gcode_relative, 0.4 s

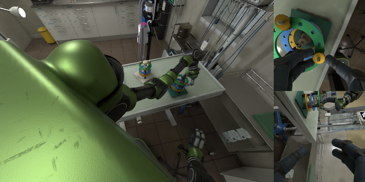R 408 -72 197, 90 40 -17, 16 7 99, 49, tips 0 -34 145, 12 33 146, -12 33 146. L 702 206 168, 0 0 -100, -18 -98 0, 21, tips 0 20 145, 12 -19 146, -12 -16 147. Base. Head 52 57. Camera 77 56 812, 34 43 -84, 79 -62 0

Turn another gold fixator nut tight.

T2 G91 G1 X0.2 Y0.1 Z0.1 A0.1 B-0.1 C41.5 S32.0
T2 M100 (thumb) 0.0 3.1 0.0
T2 M100 (index) 0.0 -1.4 0.0
T2 M100 (middle) 0.0 -6.5 0.1
